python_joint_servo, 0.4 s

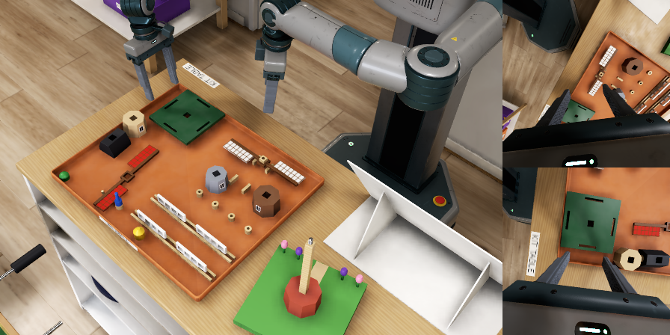R joints 72 61 -83 87 -87 75 113, 611 -429 873, 0 21 -98, 100 3 1, 80. L joints 91 8 -90 98 -88 85 40, 537 -97 1013, 0 -10 -100, 76 65 -7, 80. Torso joints 744. Base. Camera 1367 623 2042, -47 -44 -77, -69 72 1
right.servo_j([1.255, 1.065, -1.453, 1.524, -1.527, 1.314, 1.966])
right.gripper.move(0.080)
left.servo_j([1.595, 0.140, -1.566, 1.706, -1.544, 1.478, 0.701])
left.gripper.move(0.080)
torso.move(0.744)
base.move(0.000, 0.000, 0.000)

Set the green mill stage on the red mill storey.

right.servo_j([1.247, 1.065, -1.454, 1.524, -1.527, 1.309, 1.964])
left.servo_j([1.554, 0.068, -1.582, 1.584, -1.588, 1.427, 1.296])
